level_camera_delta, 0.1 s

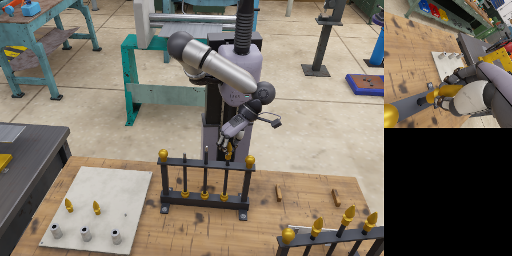R 120 645 719, -4 100 -1, -90 -4 -43, 8, tips 13 34 104, 19 56 105, 3 53 103, -8 34 56. Base. Camera 906, 0 61 79, 100 0 0

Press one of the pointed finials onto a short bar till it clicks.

R500499500500500500492t500511496i499492498m501497499r499500499 B500500500
